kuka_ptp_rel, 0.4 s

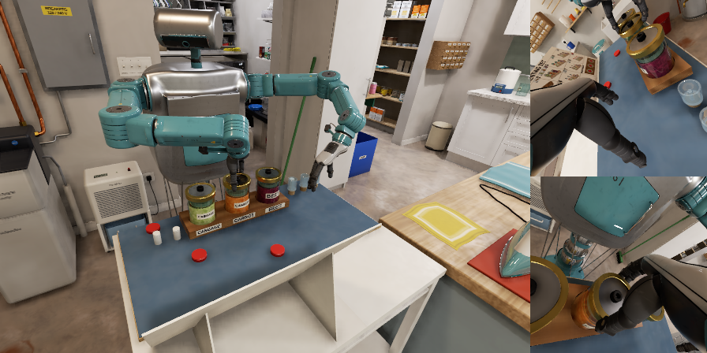R joints 94 16 -89 79 125 -86 -85, 405 -12 1049, 1 1 -100, -84 54 0, 83, tips 15 -1 124, 21 97 125, 4 97 125. L joints 107 56 -113 88 129 -53 -59, 502 261 1024, 0 -1 -100, -27 96 -1, 96, tips 15 13 123, 21 -106 124, 4 -107 125. Torso joints 355. Base. Camera 1086 -331 1480, -74 46 -49, 51 86 4

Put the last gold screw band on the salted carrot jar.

R: PTP_REL {A1 6.46, A2 13.41, A3 -8.43, A4 23.13, A5 -13.85, A6 32.00, A7 49.77}
R: GRIP(67.5)
L: PTP_REL {A1 0.03, A2 -0.01, A3 0.04, A4 -0.12, A5 0.08, A6 -0.11, A7 -0.07}
